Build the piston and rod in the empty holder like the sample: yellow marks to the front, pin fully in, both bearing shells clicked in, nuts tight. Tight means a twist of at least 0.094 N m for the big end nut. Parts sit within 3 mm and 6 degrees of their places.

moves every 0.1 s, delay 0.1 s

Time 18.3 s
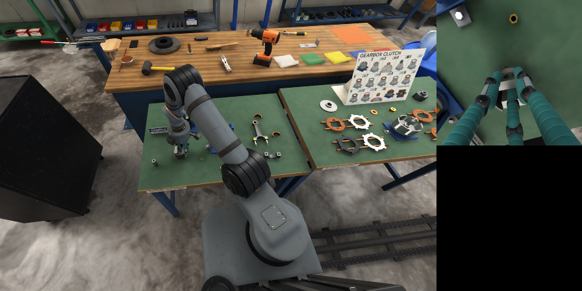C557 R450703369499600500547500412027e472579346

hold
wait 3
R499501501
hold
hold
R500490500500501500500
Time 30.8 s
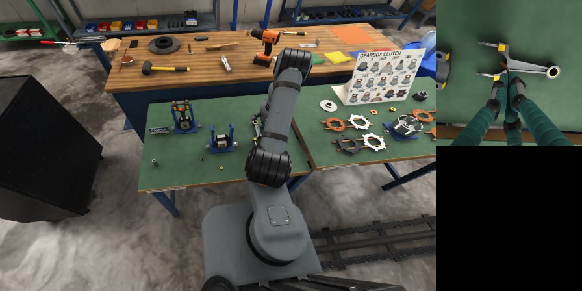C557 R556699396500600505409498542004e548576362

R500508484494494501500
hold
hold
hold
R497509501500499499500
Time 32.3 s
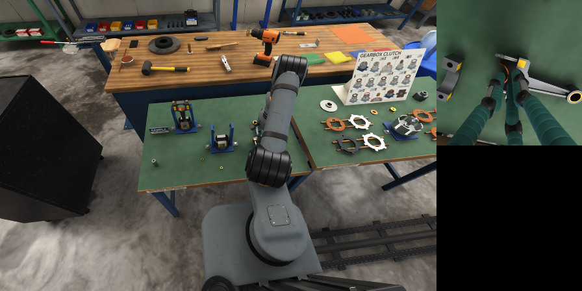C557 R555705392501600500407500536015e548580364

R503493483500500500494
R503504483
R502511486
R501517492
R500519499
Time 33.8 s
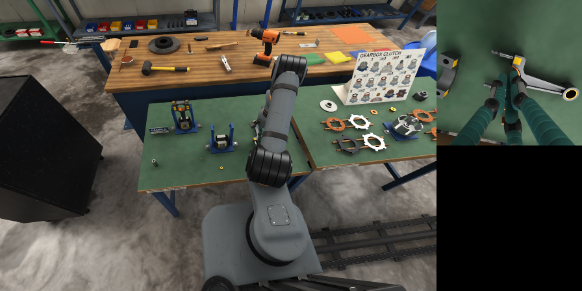C557 R555705395501600500407500536008e547581365

R497495519
R497499521
R497500513
hold
R500500500
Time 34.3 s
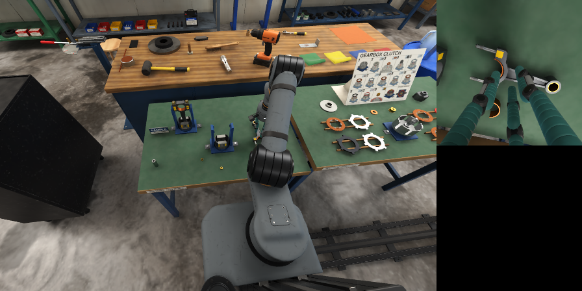C557 R554703402500600500407500536041e546583367

hold
R500502501
R500509501
R501516501500499500500
R501518501
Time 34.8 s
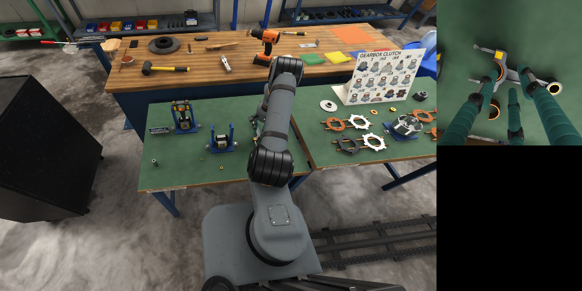C557 R554707403500600500407500536041e547586368

R500516501
R500509500
hold
hold
R500500500500500500460
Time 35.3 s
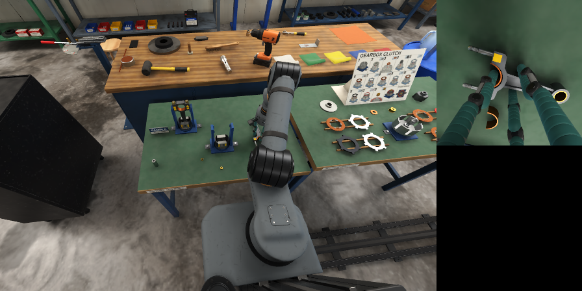C557 R554711403500600500406500535041e547589369

hold
hold
hold
hold
hold
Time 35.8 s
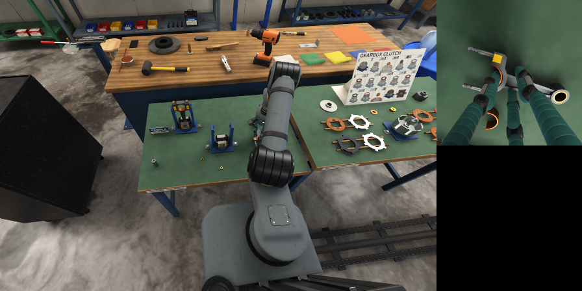C557 R554711403500600500406500535030e547590369

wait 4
R501499500
hold
hold
hold
R500484502503499499500
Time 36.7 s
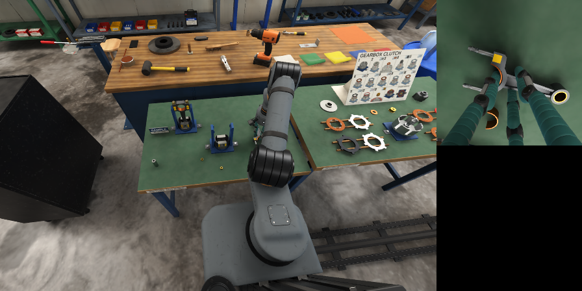C557 R554711403500600500406500535029e547590369

R500467506506497497500
R500451512511492495500
R499441516515488492500
R499436519518487491500
R499436519519486491500
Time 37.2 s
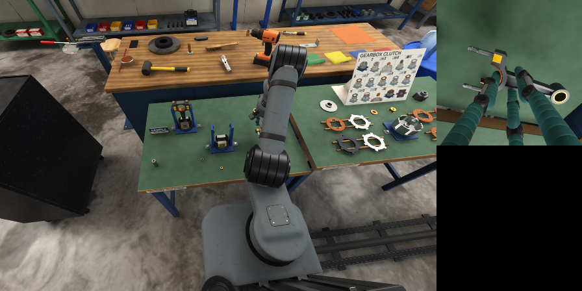C557 R554686410508597524402503520029e541567357

R498438518519484489500
R495440516520483488500
R489447512520483486500
R486455508520483483500e469489467
R483461503519482479500
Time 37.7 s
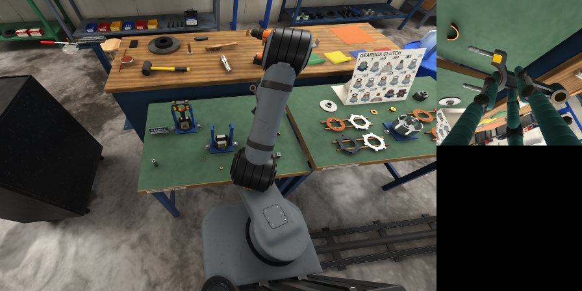C557 R549657417514577562403524493029e528553338

R481465501518481475500
R478470498515480471500
R475475494513481466500
R470481491512480461500
R467488487509480458500
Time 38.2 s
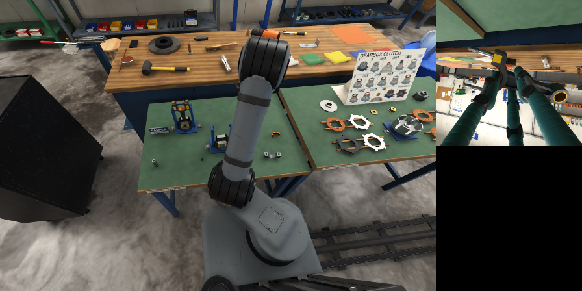C557 R536643415520544587439576475029e516555329

R465495483506480456500
R463501480505479455500
R462509476504479455500
R462517473503479454500
R462525469503480455500
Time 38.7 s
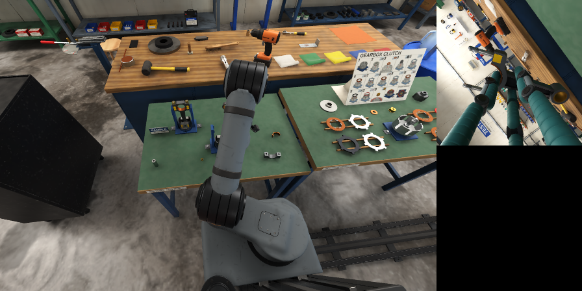C557 R517645402510521597526594477029e511571333

R463533466503480456500
R467539464504482461500
R473542465504484467500e506555478
R481538470503488475500
R488527477502492483500
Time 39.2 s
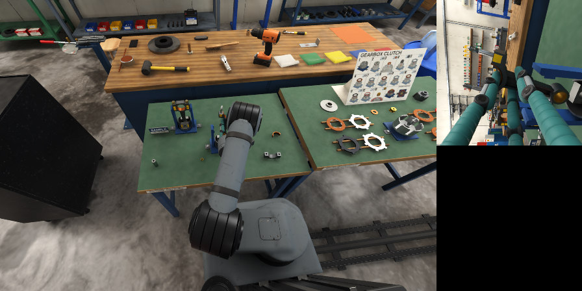C557 R501665384490512599583556502029e514600328

R494516488500496491500
hold
hold
hold
hold
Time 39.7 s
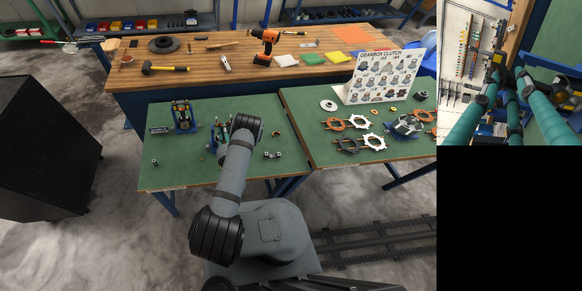C557 R500669381488513598587549505029e516604328

R500500502501500501500
R498500504
R497500504
R497500504500500501500
R498500505500499501500
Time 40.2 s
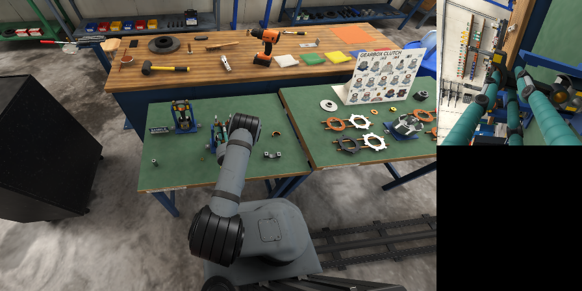C557 R499669383488512598586550505029e514605328

R498500505500499501500
R498501505
R498501504
R499502503
R500502503
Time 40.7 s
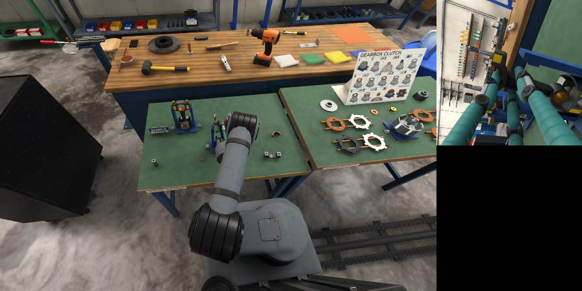C557 R498671385487512598586551505029e513605330

R499502504
R499501505
R500500505
R500499505
R500499504
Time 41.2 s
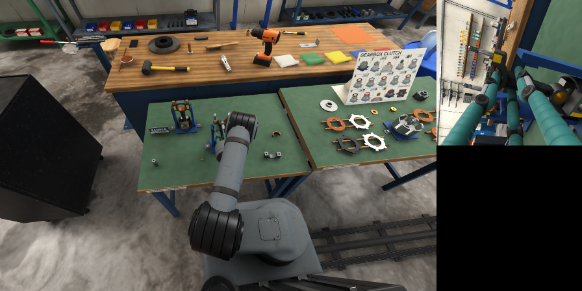C557 R498672388487512598586551505029e512606332

R500501500502500501500
R500502497504500501500
R500502496505500500500
R500502496504500500500
R501502496504500501500
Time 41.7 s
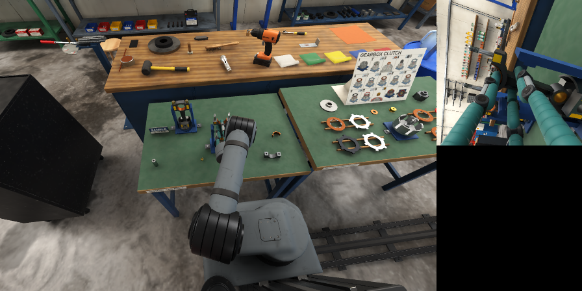C557 R498673387486507599585551508029e512611330

R501502496504500501500
R500502496503501500500
R500502496502501500500
R500502496502500500500
R501502497502500500500
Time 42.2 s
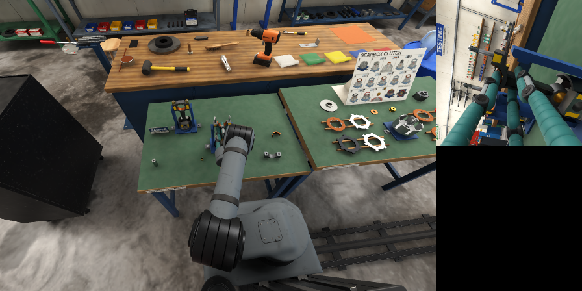C557 R498674385487501599585551511029e512616326

R501503498
R500504499
R499504499
R500504499
R500504499
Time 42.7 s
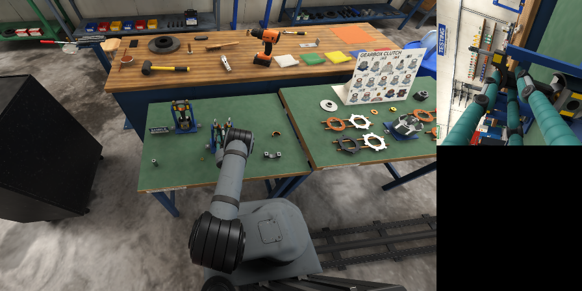C557 R498677385487501599585551511029e511619326

R500505499
R500505500
R500505500
R500504499
R500503499
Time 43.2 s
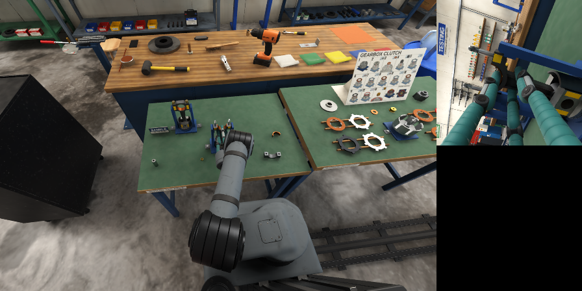C557 R498680385487501599585551511029e511622326

hold
R500500499501500501500
hold
hold
R500499500500500500500
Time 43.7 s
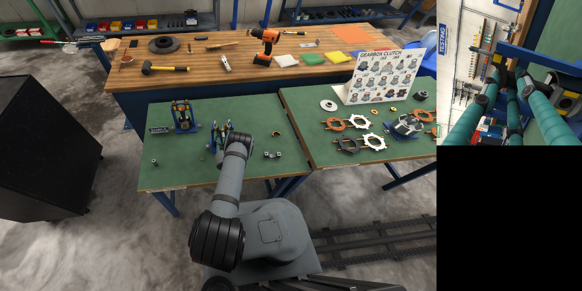C557 R498680385487500599585552511029e512623326

hold
hold
hold
R500500499500500500510
R500500499500500500508
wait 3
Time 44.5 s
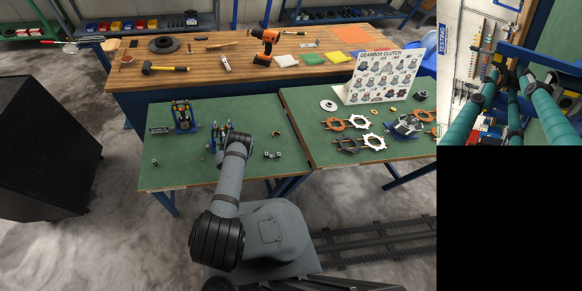C557 R498680385487500599585551511038e511623326

R500504500
R500507500
R500508500
R501509500
R501512500
